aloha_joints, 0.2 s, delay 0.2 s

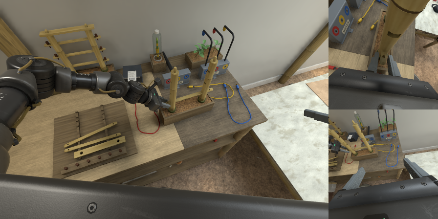R joints 85 105 -93 131 -32 0 -95, 423 -452 398, 69 37 -61, 48 -88 0, 110. L joints 71 25 -111 88 -16 -9 -103, 570 32 150, 29 -62 -73, -90 -43 0, 25. Torso joints 913. Base. Head 5 57. Camera 120 5 795, 54 4 -84, 8 -100 0
[1.243, 0.440, -1.935, 1.535, -0.282, -0.164, -1.803, 0.23, 1.488, 1.825, -1.619, 2.281, -0.552, -0.008, -1.652, 1.00, 0.913, 0.000, 0.000, 0.000, 0.081, 0.999]

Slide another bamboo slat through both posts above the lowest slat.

[1.249, 0.455, -1.935, 1.556, -0.285, -0.170, -1.801, 0.28, 1.488, 1.825, -1.619, 2.282, -0.552, -0.008, -1.652, 1.00, 0.913, 0.000, 0.000, 0.000, 0.081, 0.998]
